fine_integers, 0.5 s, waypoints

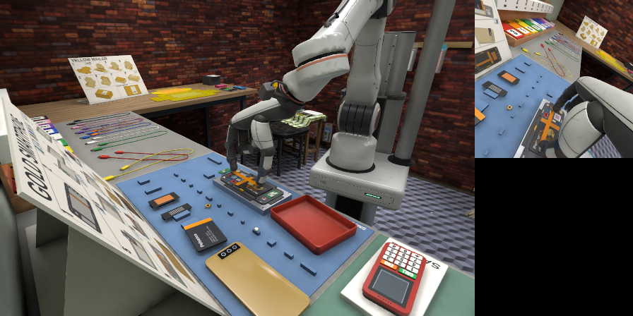R 545 -146 60, 11 -4 -99, -26 -96 1, 48, tips 21 19 177, 21 114 178, 9 64 89, -14 61 80, -31 60 72. Base. Camera 1014 154 344, -75 -52 -41, -57 82 -1
54514,-14568,5990,30829,-4119,1757,4836,2120,1899,17670,2112,11372,17829,929,6357,8871,-1436,6065,7952,-3104,5956,7191,0,0,0

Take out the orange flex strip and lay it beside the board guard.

60707,-24176,5813,30781,-4104,1794,3279,2224,3152,17567,2224,10236,17718,931,6368,8874,-1488,5995,7944,-3037,5949,7179,3,11,1
